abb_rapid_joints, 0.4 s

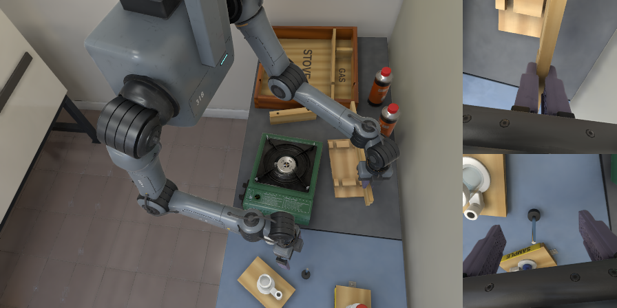R joints -13 4 -6 104 -13 -81 20, 383 -212 147, 16 0 -99, 0 100 0, 94. L joints 24 -4 -14 60 -20 -84 -33, 541 106 149, 0 0 -100, 92 40 0, 11. Torso joints 677. Base. Camera 457 -485 1262, -31 41 -86, 90 42 -13
T_ROB_R: MoveAbsJ [-12.8,4.4,-5.7,103.5,-13.0,-81.2,19.7], vmax, fine, tool0;
T_ROB_R: g_MoveTo 94.0;
T_ROB_L: MoveAbsJ [24.0,-4.0,-13.6,60.1,-19.7,-83.8,-32.8], vmax, fine, tool0;
T_ROB_L: g_MoveTo 11.0;
Set_torso [677.2];
Set_base [0.0,0.0,0.0];

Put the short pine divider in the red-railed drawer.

T_ROB_R: MoveAbsJ [-13.1,4.5,-6.2,103.6,-12.8,-81.0,20.0], vmax, fine, tool0;
T_ROB_L: MoveAbsJ [23.6,-3.8,-13.7,60.6,-19.7,-84.2,-32.8], vmax, fine, tool0;
T_ROB_L: g_MoveTo 0.1;
Set_base [-8.5,5.9,0.1];
